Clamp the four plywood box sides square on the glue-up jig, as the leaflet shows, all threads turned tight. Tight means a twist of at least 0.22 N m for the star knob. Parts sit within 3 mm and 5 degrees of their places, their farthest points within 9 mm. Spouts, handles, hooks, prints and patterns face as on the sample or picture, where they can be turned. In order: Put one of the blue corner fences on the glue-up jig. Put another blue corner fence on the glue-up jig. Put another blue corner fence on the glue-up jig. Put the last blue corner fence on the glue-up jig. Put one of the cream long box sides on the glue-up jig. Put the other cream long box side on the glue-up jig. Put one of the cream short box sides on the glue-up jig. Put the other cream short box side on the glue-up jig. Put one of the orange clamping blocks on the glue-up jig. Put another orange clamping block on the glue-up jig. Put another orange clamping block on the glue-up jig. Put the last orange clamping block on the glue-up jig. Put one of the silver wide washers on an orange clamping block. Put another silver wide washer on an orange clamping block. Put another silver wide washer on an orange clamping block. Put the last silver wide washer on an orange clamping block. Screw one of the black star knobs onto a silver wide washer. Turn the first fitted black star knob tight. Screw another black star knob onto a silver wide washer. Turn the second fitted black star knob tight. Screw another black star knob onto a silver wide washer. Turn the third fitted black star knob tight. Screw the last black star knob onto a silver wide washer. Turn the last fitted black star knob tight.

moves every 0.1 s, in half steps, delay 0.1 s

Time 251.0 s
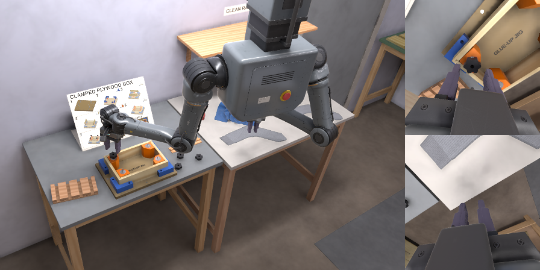C540 R590816640500600500598500520022e654760576 L419821592500600500593500464047e502769561

hold
hold
R500498500 L500498500
R500490500e500490500 L500490500e500490497
R500474500e500474500 L500474500e500474497
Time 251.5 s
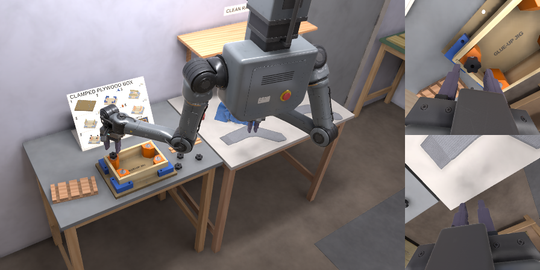C540 R590815640500600500598500520022e654760576 L419820592500600500594500465047e503769561

R500460500e500462500 L500460500e498462499
R500452500e500458500 L500452500e500458503
R500450500e502458501 L500450500e499458504
R500456500e500460500 L500456500e499458502
R500470500e498460499 L500468500e498460496
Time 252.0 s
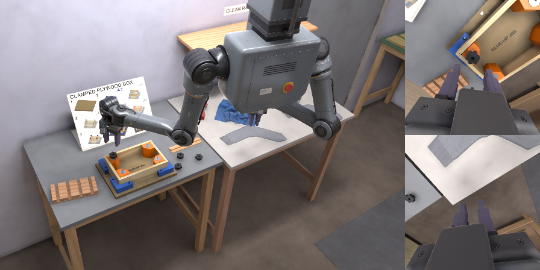C540 R590802640500600500598500520022e655748576 L419807592500600500594500465047e503757561

R500488500e498472499 Le498472493
hold
hold
L500498500
R500498500
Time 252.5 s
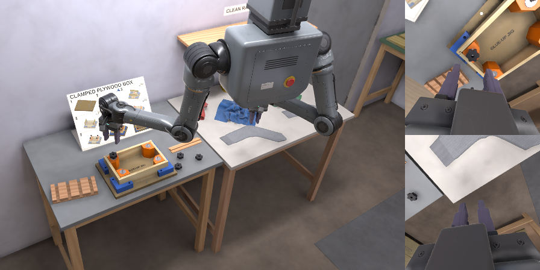C540 R590801640500600500598500520022e654744576 L419806592500600500594500465047e503753560

hold
B496495497
B487488490
B476479483
B467471477
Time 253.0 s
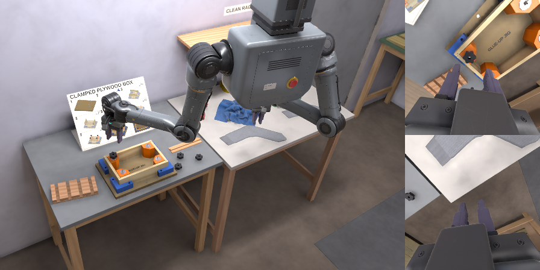C540 R596800638500600500598500518022e657744574 L424805594500600500593500463047e505753560

B460465472
B456462469
B454461468
B455462469
B459465471
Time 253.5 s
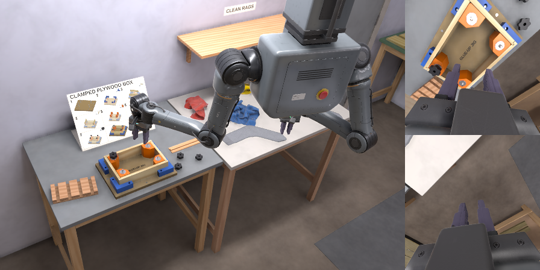C540 R631800621500600500600500507022e683744552 L455805596500600500588500453047e531753555

B465470475
B473477480
B482485487
hold
hold
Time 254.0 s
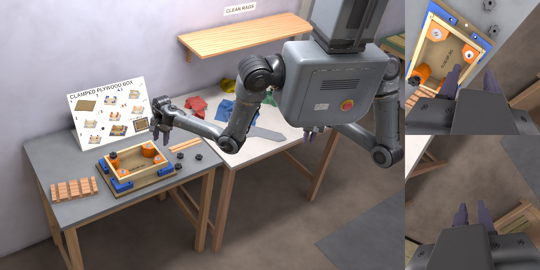C540 R654800607500600500600500499022e702744532 L476806596500600500584500446047e550753548

hold
hold
hold
hold
L512508507500502500511
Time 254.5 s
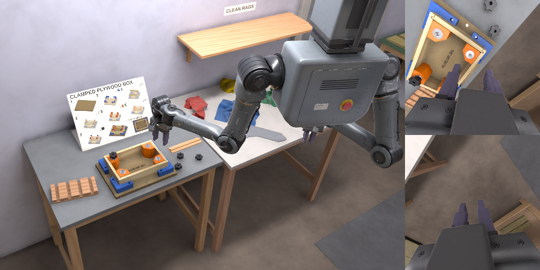C540 R653800608500600500600500499022e702744532 L475805596500600500585500447047e550753548

L531518515500506500500
L555532527500510500500
L571542537500512500500
L580548541500514500500
L581548543500514500500
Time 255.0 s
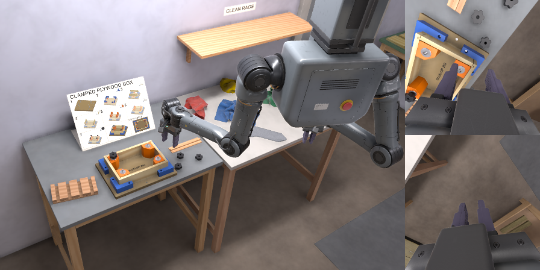C540 R653800608500600500600500499022e702744532 L491815604500600500579500439058e555754543

L583548541500514500500
L581548543500514500500
L583550544501514498500
L581550543501514498500
L574552539500514500500
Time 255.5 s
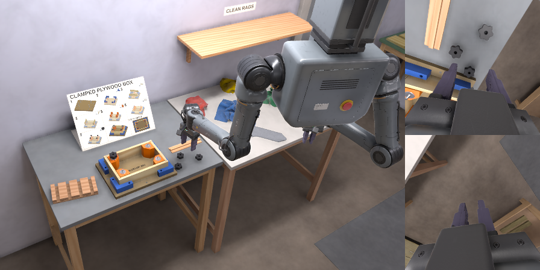C540 R653800608500600500600500499022e702744532 L514828616500600500570500429058e554754539

L563554533502512501500
L542556524503508500500
L524556512501504498500
L511544506
L503530503
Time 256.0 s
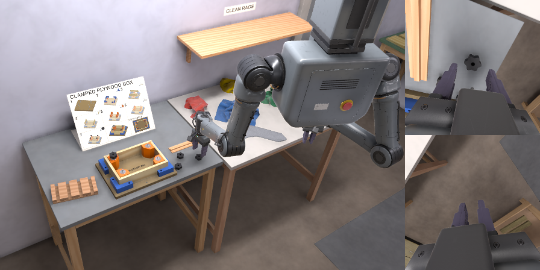C540 R653800608500600500600500499022e702744532 L524843622500600500565500424058e549754542

L500516500
hold
hold
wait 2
L503508500500500500494
L503518500
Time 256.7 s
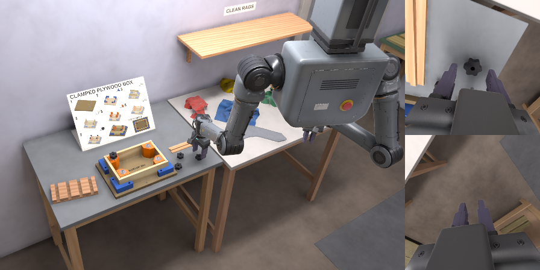C540 R653800608500600500600500499022e702744532 L524845622500600500565500424058e549754543

L502524501
L500526500
L500522500
L500516500
hold
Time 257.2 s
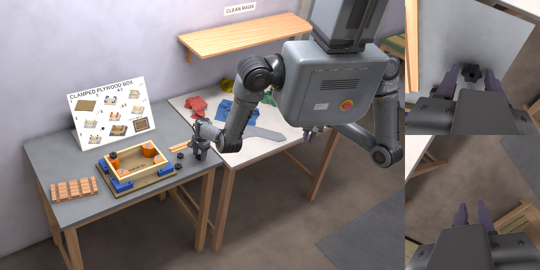C540 R653800608500600500600500499022e702744532 L525851622500600500565500424052e547753546

L500502500
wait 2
L498500499500500500460
L500500500500500500460
L500500500500500500460
hold
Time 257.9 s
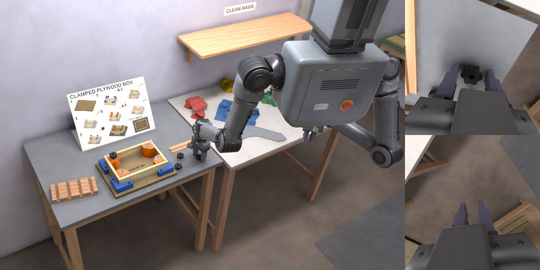C540 R653800608500600500600500499022e702744532 L524852622500600500565500424044e547753546

L499500502500500500460
L500500500500500500467
L500496500
L500482500
L497462500500496500500
